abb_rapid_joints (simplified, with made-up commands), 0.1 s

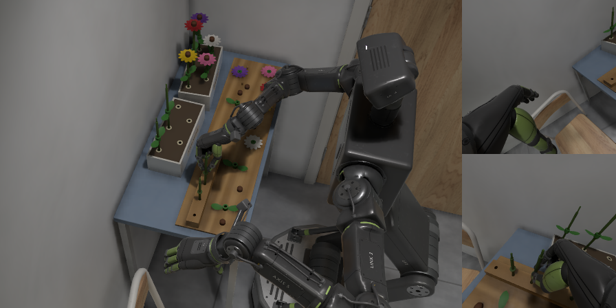R joints 52 22 -65 112 28 -78 83, 471 43 889, 1 42 -91, 100 -1 0, 0, tips 15 36 124, 16 54 125, 6 44 71, -10 40 63, -21 39 56. L joints 54 103 -38 116 93 -67 19, 382 448 1071, 0 0 -100, -100 0 0, 96, tips 15 12 123, 21 -106 124, 4 -106 125, -13 -107 122, -28 -104 102. Torso joints 395. Base. Camera 221 992 2254, 11 -60 -80, -97 -25 5
T_ROB_R: MoveAbsJ [51.6,22.1,-64.5,111.8,27.5,-78.2,82.8], v10, fine, tool0;
T_ROB_R: g_MoveTo 0.0;
T_ROB_R: Set_thumb [15.2,35.5,123.6];
T_ROB_R: Set_index [16.4,53.9,125.0];
T_ROB_R: Set_middle [6.3,43.6,70.9];
T_ROB_R: Set_ring [-9.8,40.3,62.7];
T_ROB_R: Set_little [-20.8,39.1,56.5];
T_ROB_L: MoveAbsJ [54.3,103.5,-37.6,116.2,93.4,-66.8,19.1], v10, fine, tool0;
T_ROB_L: g_MoveTo 96.0;
T_ROB_L: Set_thumb [15.0,12.0,123.1];
T_ROB_L: Set_index [21.1,-105.6,124.2];
T_ROB_L: Set_middle [4.0,-106.2,125.3];
T_ROB_L: Set_ring [-12.5,-106.9,121.5];
T_ROB_L: Set_little [-28.1,-104.4,102.2];
Set_torso [395.1];
Set_base [0.0,0.0,0.0];

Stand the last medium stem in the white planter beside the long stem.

T_ROB_R: MoveAbsJ [53.2,21.9,-63.9,112.4,29.1,-79.7,82.9], v80, fine, tool0;
T_ROB_R: Set_thumb [15.4,43.3,121.6];
T_ROB_R: Set_index [17.7,46.9,122.5];
T_ROB_R: Set_middle [6.2,43.5,68.6];
T_ROB_R: Set_ring [-9.8,40.4,60.0];
T_ROB_R: Set_little [-20.3,39.1,54.2];
T_ROB_L: MoveAbsJ [54.2,103.5,-37.8,116.2,93.4,-66.6,19.1], v10, fine, tool0;
Set_base [-0.1,0.0,0.0];
